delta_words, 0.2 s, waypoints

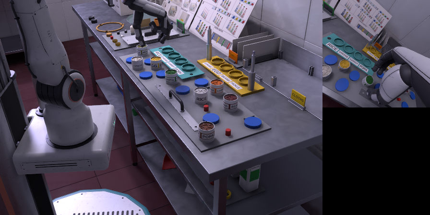R -65 521 1355, 1 100 -1, 91 0 42, 58, tips 21 27 177, 33 106 178, 9 106 178, -14 57 94, -30 55 85. Camera 722, -3 53 85, 100 5 0

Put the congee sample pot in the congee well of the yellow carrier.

R left 25 down 10 away 46 tipaway 1 ccw 3 tipleft 1 open 1t500500500i500500500m500500500r500500500l500500500
